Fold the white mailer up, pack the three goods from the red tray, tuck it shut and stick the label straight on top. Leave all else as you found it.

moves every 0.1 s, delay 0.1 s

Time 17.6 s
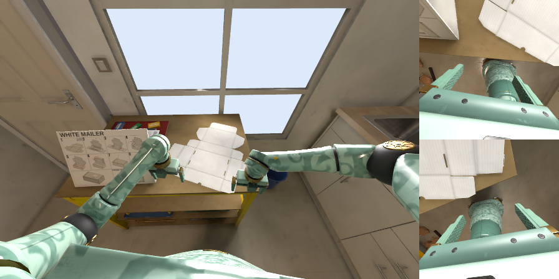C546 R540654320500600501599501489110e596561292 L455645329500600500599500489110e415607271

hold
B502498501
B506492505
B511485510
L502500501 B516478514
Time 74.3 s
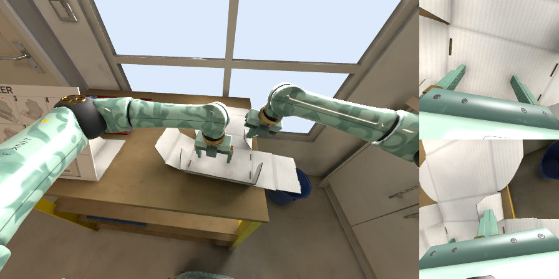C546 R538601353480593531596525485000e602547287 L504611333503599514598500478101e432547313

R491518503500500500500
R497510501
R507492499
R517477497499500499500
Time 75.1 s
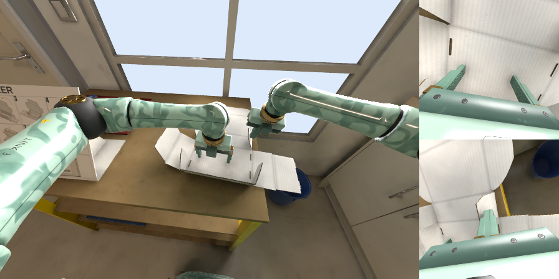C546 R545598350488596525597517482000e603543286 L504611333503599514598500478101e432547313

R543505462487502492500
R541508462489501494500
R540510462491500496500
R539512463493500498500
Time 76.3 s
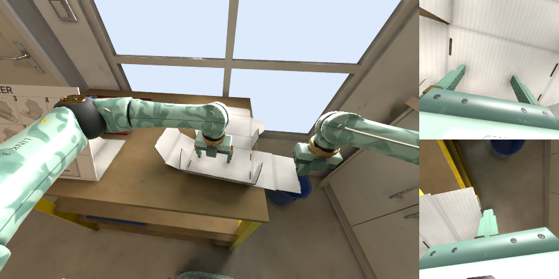C546 R581614318503600500598497478000e625545263 L504611333503599514598500478101e432547313

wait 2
R499501501
R498501502
R495501503
R493501503
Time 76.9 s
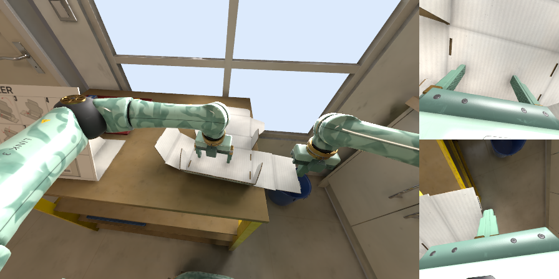C546 R581614318503600500598497478000e625545264 L504611333503599514598500478101e432547313

R494500502
hold
hold
hold
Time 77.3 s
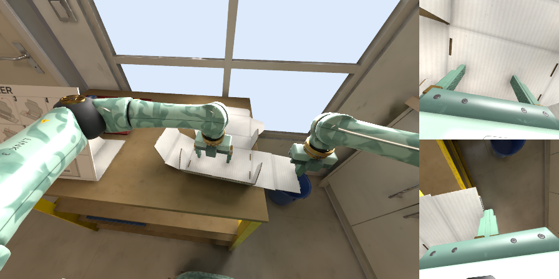C546 R579615318504600499597496478000e624545265 L504611333503599514598500478101e432547313

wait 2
R495497502504500501500
R495493502508500502500
R494488502510499502500
R493486501510499502500
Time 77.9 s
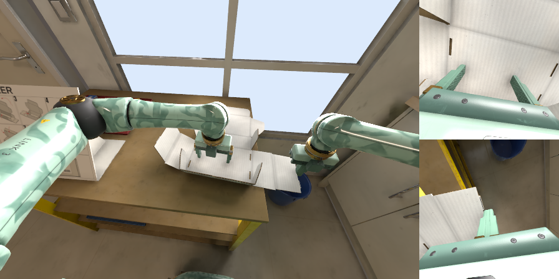C546 R580613318504600505597497478000e625545263 L504611333503599514598500478101e432547313

R492485501509499503500
R492484501508499504500
R491482502507499504500
R489481502506499504500
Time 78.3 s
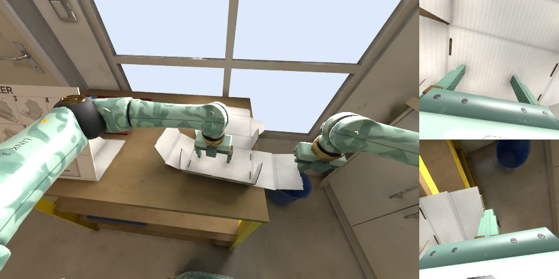C546 R578607319502598518598502479000e628544258 L504611333503599514598500478101e432547313

R486481502505498505500
R484483503503498505500
R488489502
hold
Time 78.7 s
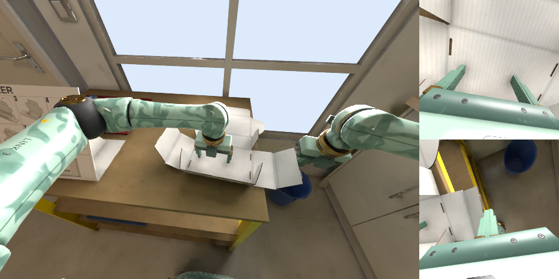C546 R574599320496597526598509480000e629542257 L504611333503599514598500478101e432547313

hold
hold
R488496502502499503500
R477492505503498506500
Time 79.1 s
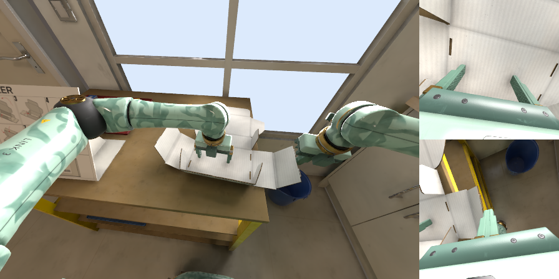C546 R573598320495596526598510481000e629541257 L504611333503599514598500478101e432547313

R471494506502498506500
R471499507501498506500
R473503507501498506500e492502513
R479506506502498508500e496504506
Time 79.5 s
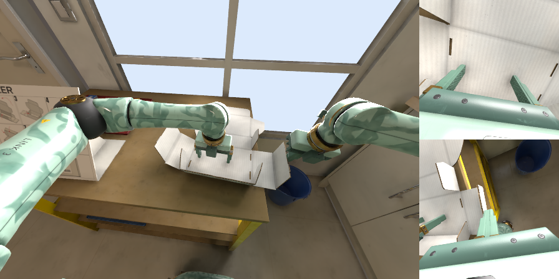C546 R563595322488595529597518483000e627542262 L504611333503599514598500478101e432547313

R494512502503496514500
R510518498504494519500
R516521498505494521500
R512520499505495520500
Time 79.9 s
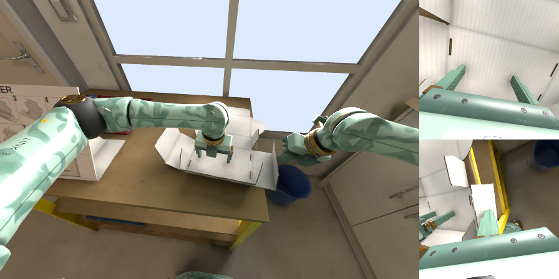C546 R559600322469590531593536490000e629546256 L504611333503599514598500478101e432547313

R504508501504497513500
R497495502503499504500
R492487504502501498500
R490486504501501496500
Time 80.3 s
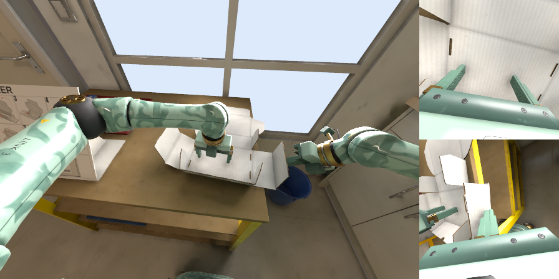C546 R561603322452580534585553497000e633549247 L504611333503599514598500478101e432547313

R487485504501501495500
R484484505502502495500
R479485506502502495500
R477487506501501495500
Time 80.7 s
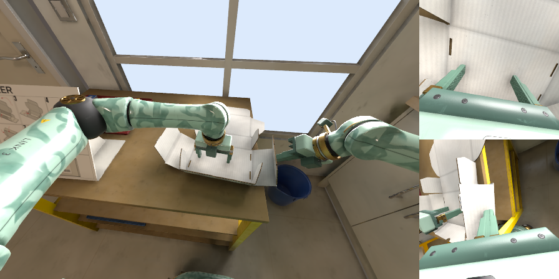C546 R556596324458583537588547496000e631547253 L504611333503599514598500478101e432547313

R474489507500501495500
R473491507498502494500
R473494507497503493500
R476494506496503493500
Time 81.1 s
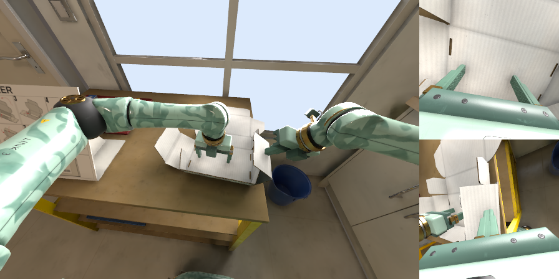C546 R546591326465586538591540494000e625545264 L504611333503599514598500478101e432547313

R486489504495502493500
R496483501494502493500
R501477501493503492500
R500473501493503490500
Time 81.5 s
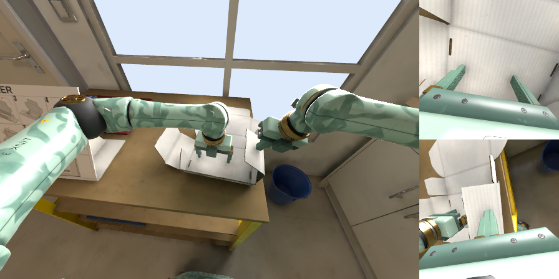C546 R540586327476591533595530488000e617539275 L504611333503599514598500478101e432547313

R498469502493503489500
R498470504493499489525
R501483513495480489500
R505497522496459489540
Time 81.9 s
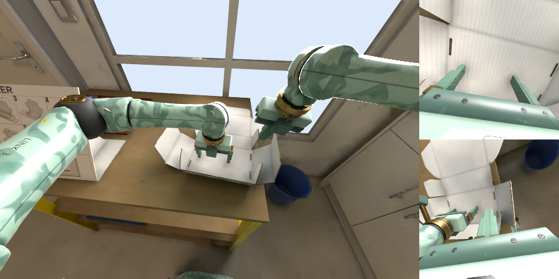C546 R539574327490596524598514484002e609526281 L504611333503599514598500478101e432547313

R508505526497449490524
R509506527497447490532
R509506527498446489500
R509507527498446489522
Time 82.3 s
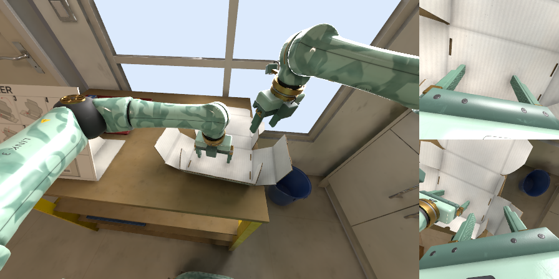C546 R542574337493599514588500548075e603530286 L504611333503599514598500478101e432547313

R508511525498448490500
R508517523499454491500
R506531519501471493500
R504544514503489496500
